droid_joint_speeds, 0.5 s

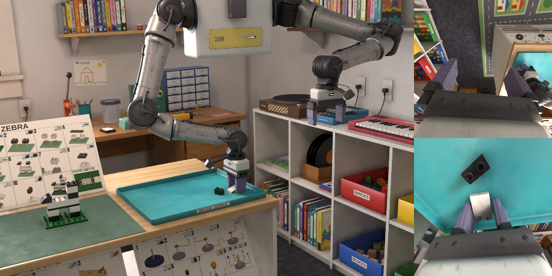R joints 21 27 -83 101 25 -78 -22, 251 -76 802, 0 0 -100, -99 -16 0, 39. L joints 67 48 -95 121 65 -80 76, 393 192 1039, 0 0 -100, 0 -100 0, 94. Torso joints 537. Base. Camera 1779 -664 1379, -93 29 -24, 31 95 -4

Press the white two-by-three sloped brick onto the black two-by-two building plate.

[0.00, 0.00, 0.00, 0.01, 0.00, -0.01, 0.00, 1.00, 0.00, 0.00, 0.00, 0.00, 0.00, 0.00, 0.00, 0.00, 0.000, 0.000, 0.000, 0.000]
